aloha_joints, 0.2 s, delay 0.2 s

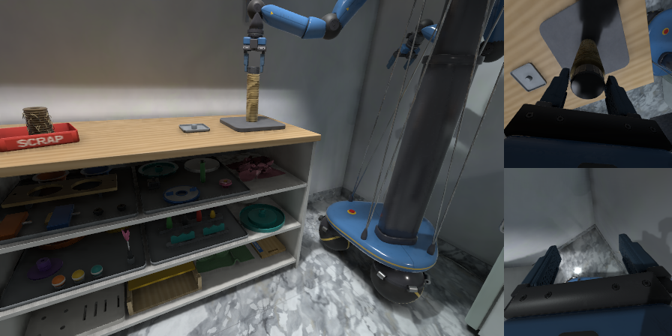R joints -32 -15 133 -15 -83 -158, 421 -68 1065, 61 8 -79, 14 -99 0, 94. L joints 99 30 74 0 -104 78, -1 740 1009, 0 0 -100, -6 -100 0, 58. Torso joints 822. Base. Camera -1140 669 996, 93 5 -37, 7 -100 4
[1.726, 0.525, 1.294, 0.004, -1.817, 1.354, 0.61, -0.562, -0.257, 2.313, -0.258, -1.442, -2.766, 1.00, 0.822, 0.000, 0.000, 0.000]

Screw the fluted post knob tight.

[1.725, 0.524, 1.296, 0.002, -1.816, 2.246, 0.61, -0.562, -0.257, 2.313, -0.258, -1.442, -2.766, 1.00, 0.822, 0.000, 0.000, 0.000]
